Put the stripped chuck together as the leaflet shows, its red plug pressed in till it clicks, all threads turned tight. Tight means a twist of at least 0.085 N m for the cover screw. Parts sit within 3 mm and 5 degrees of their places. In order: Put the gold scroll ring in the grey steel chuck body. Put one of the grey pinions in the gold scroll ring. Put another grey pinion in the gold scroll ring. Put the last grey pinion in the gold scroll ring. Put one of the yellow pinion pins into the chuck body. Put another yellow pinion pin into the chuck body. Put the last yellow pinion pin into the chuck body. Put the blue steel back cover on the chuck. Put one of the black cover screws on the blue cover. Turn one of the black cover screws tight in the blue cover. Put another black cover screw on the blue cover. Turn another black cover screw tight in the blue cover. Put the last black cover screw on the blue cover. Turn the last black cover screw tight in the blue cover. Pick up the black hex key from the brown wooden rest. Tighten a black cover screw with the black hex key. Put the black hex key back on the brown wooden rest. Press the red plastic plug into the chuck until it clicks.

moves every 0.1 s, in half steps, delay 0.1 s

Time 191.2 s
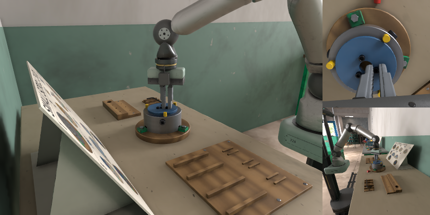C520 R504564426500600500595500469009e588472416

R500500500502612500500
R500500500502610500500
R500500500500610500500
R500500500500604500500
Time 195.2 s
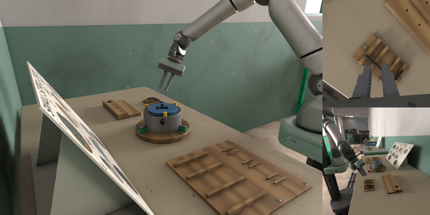C520 R501568496462590478408467523016e596473477

R490522523528434525500
R487528513518456516500
R486530503511476509500e498526534
R490520497
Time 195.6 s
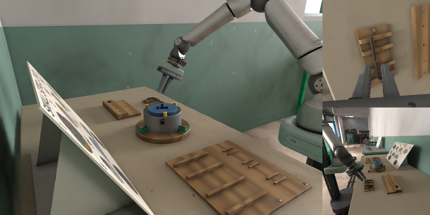C520 R499574502457587475422451461016e597479487

R498506500500498502500
hold
hold
R492516497500500498497e495510510
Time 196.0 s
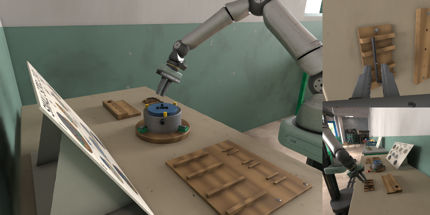C520 R497576502456586475425449457016e597481490

R486528495e490520519
R488526495
R492514495
R494510497
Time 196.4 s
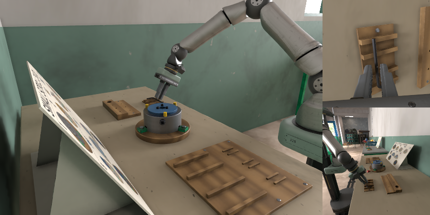C520 R495580501457587475425450457013e595484493

R494510497e499510508
hold
R500502500
hold
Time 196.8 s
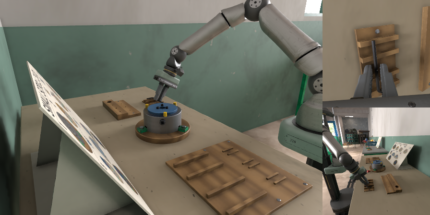C520 R494582500457587475425450457013e595486494

hold
R500500500500500500488
hold
R500502500
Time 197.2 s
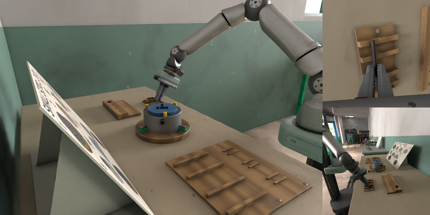C520 R494582500457587475425450457004e595486494

hold
R500496500
R500476498
R500452496504500500500
R502430484512502501500
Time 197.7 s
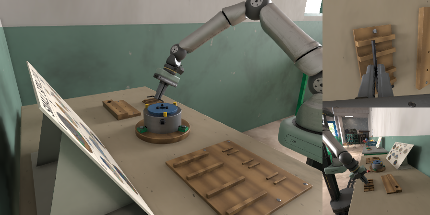C520 R494579500457587475425450457004e595485493

R503416470518508502500
R506416458513524495500
R509424453501542486500
R509442453488564483500
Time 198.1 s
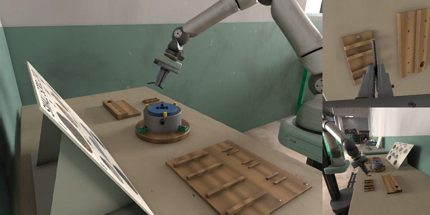C520 R496561493456589489418456463004e600472479

R509458455476584483500
R507470456467592487500
R507476456465596492500
R507482456464596498500
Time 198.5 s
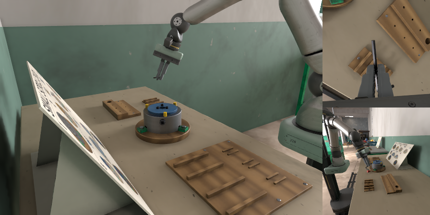C520 R497552483463593497410465527004e600465462

R505488456464596502500
R503494456461596508500
R503496456458594514500
R503500456454592519500
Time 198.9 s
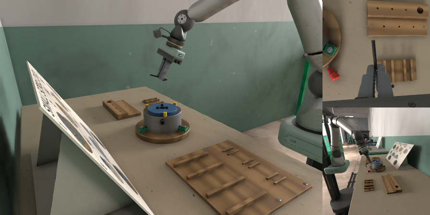C520 R498550473457590499456480588004e603462453

R499504456449590523500
R499506456445586526500
R500506458445580526500
R501506468454560521500
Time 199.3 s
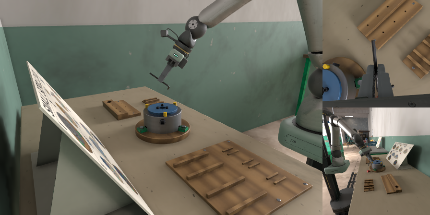C520 R498551464443582499515512598004e609459447

R498506478464542516500
R498506482468534515500
R500504480470530515500
R502504484474528513500
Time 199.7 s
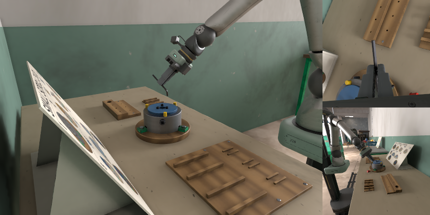C520 R498552458430572499547547575004e612458447

R499504490479520510500
R499504490481514506500
R501500492483512506500
R499498488485512507500
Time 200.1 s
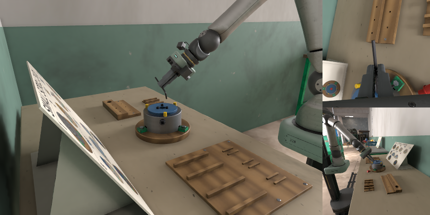C520 R499553456426567499554560559004e614459459

R499498492485512507500
R499500488483512506500
R499500490483514506500e498512536
R499502492485512507500e497512530
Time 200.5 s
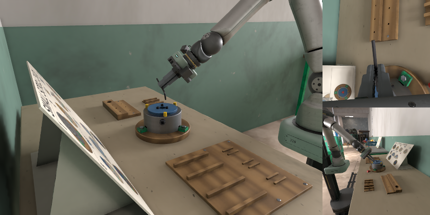C520 R499553454423563499556569545004e615462470

R499502490485512507500
R500504482473520511500
R502504466456530520500
R502500462456530520500
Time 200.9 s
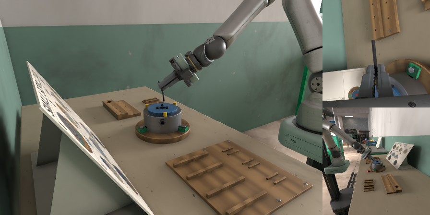C520 R499554450418557499555580524004e614466479

R502494462471518513500
R503494472485508507500
R503498488
hold
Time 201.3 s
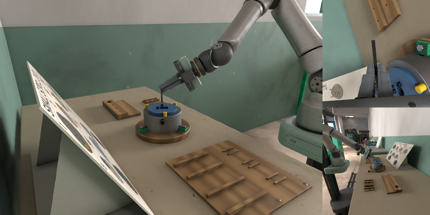C520 R499553443413550499550587500004e610475492

hold
hold
R500504500502502500500
R502510500502502502500
R502510500
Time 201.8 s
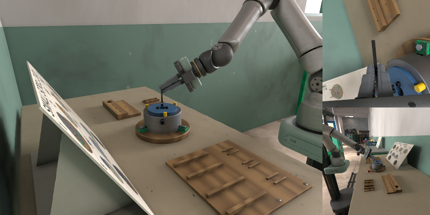C520 R500553443413550500550587501004e609475492

R502508502
R500506500
R500504500
R500504500
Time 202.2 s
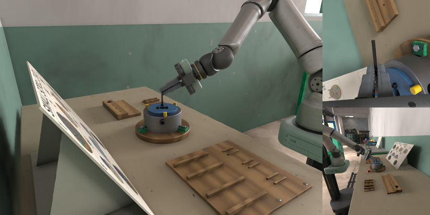C520 R500555443413549500549587501004e608477493

R500504500500502500500
R504504500500506500500
R506504501502512500500
R506504501502514498500
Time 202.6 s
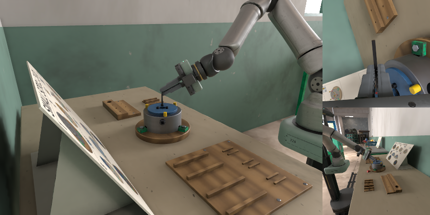C520 R500555443412548503548588498004e607477493

R506504499500514498500
R506500501500514500500e488496485
R506500499500514498500
R506500499500514498500
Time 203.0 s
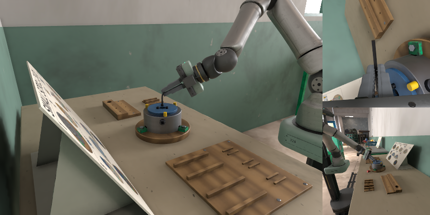C520 R501556443414549513548587493004e605476489

R506500499500514500500
R506500499500514500500
R506500499500514500500
hold
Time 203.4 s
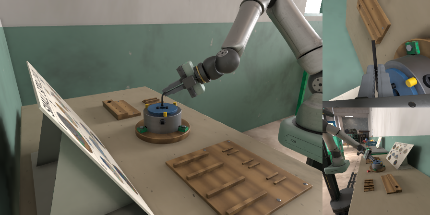C520 R503556443416549522548587488004e602474485

hold
hold
R504500498500512500500
R508500497500524500500e474502477
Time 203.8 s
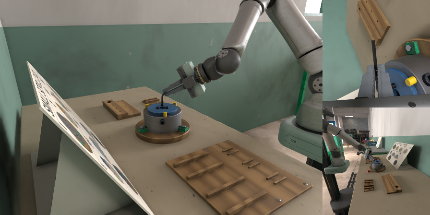C520 R503556443416549525547587487004e601474483

R510500497500528500500e469504473
R510500497498528500500e469504473
R511500495500528500500
R511500495500528500500
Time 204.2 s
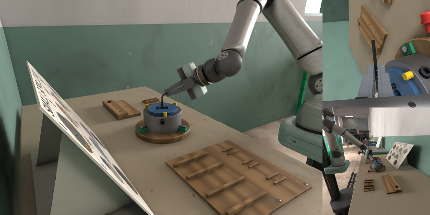C520 R505556442424549542543587477004e595475478

R511500493500526500500
R509500493498524500500
R507500495498516500500
hold
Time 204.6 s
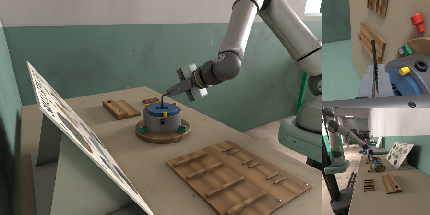C520 R506556442432549555539587471004e588476471

hold
R500500500502496498500
R496498502504492498500
R496496502502492498500
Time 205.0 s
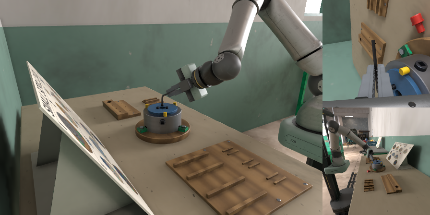C520 R506556442432548555539587471004e588476471

R496492502500492500500
R496486500492490501500e524492521
R494482497482488502500e535492532
R491488493469482505500e547496549
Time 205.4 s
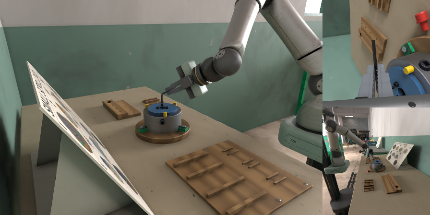C520 R506554442429550550541587472004e591475473

R487498489459476506500e551508570
R485500488459466506500
R483500486465458506500
R483500486475454507500
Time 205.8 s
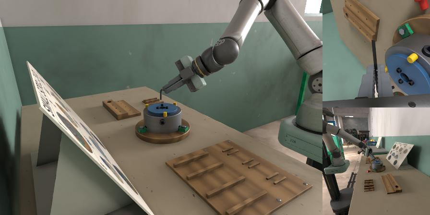C520 R503553440421557522545579457004e601476487

R481498488485452510500e530554583
R483498488497452514500e519554570
R483500492509456515500e511542545
R477502494533458515500e500506504
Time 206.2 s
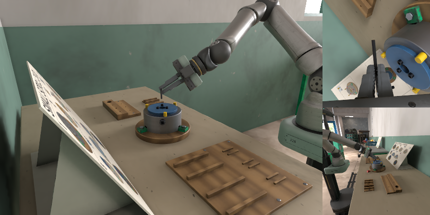C520 R499552437415551484553579469004e608486503

R472502499553462516500e491474471
R476502498549470513500
R480502500535480508500
R488500501518490504500
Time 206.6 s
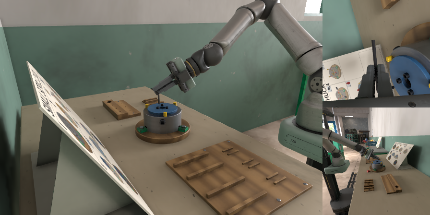C520 R494553436415548478547587510004e607484501

hold
hold
hold
R502506500500502500500
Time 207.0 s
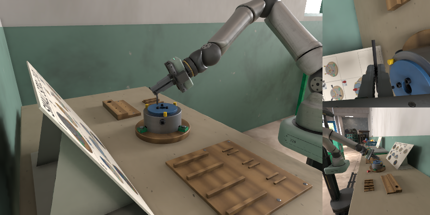C520 R493553436416549477546587516004e606482498

R502510500
R500510500
R500506500
R500506500
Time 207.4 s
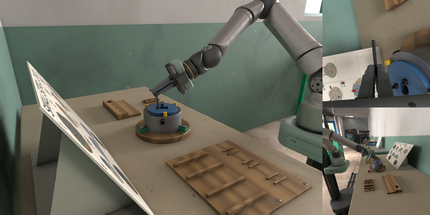C520 R493555436415549478546587515004e605484499

hold
R500504500
R502504500502502500500
R502504500502506500500
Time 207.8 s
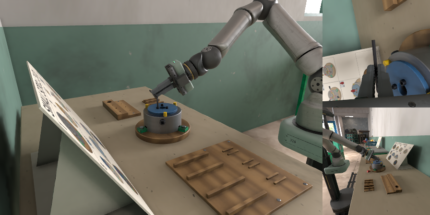C520 R493555436415548478546587515004e604485500

R504504502502512500500
R506504503500514500500
R506504503500514500500
R506502501502514498500
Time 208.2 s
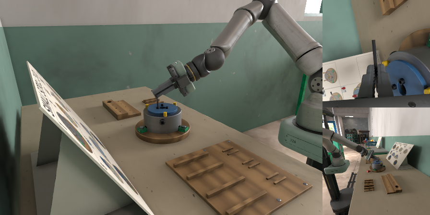C520 R494556436413548486547588511004e603484499

R506500501502514498500
R506500501500514500500
R506500503498514500500
R506500501500514500500e489496489
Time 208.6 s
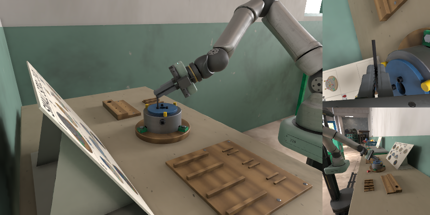C520 R495556437412548496548588506004e602482495

R506500501500514500500
hold
hold
hold
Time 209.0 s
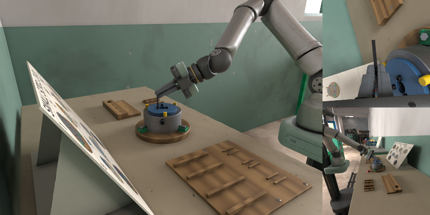C520 R496556437412548502548588502004e600481493

R504500500500512500500
R510500501500524500500
R510500499502528498500
R510500499500528498500
